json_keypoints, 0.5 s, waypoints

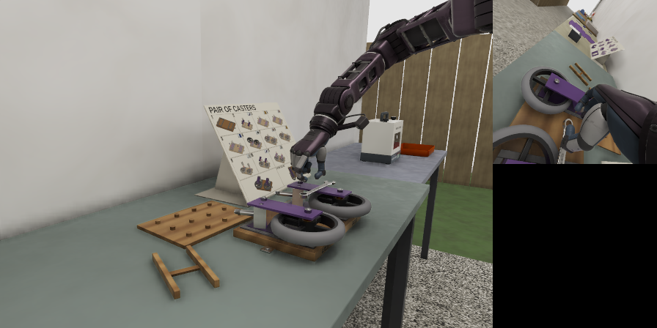R 382 -237 112, -1 1 -100, 70 72 0, 17, tips 14 18 91, 14 58 92, 5 36 62, -8 34 55, -18 33 50. Base. Camera 428 514 307, 13 -97 -21, -99 -13 1
{"arm": {"points": [383.1, -238.0, 231.9, 368.7, -249.7, 111.9, 394.4, -223.4, 111.9], "thumb": [14.0, 17.9, 90.6], "index": [14.0, 58.1, 91.9], "middle": [4.7, 36.5, 62.4], "ring": [-8.1, 34.0, 55.3], "little": [-17.7, 32.6, 50.3]}, "base": [0.0, 0.0, 0.000]}

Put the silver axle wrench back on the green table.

{"arm": {"points": [369.6, -274.8, 233.2, 354.7, -274.2, 113.3, 383.2, -268.7, 113.3], "thumb": [14.6, 25.3, 89.4], "index": [15.3, 51.4, 89.6], "middle": [4.7, 36.4, 61.2], "ring": [-8.1, 34.0, 54.2], "little": [-17.7, 32.6, 49.3]}, "base": [0.0, -0.1, 0.000]}
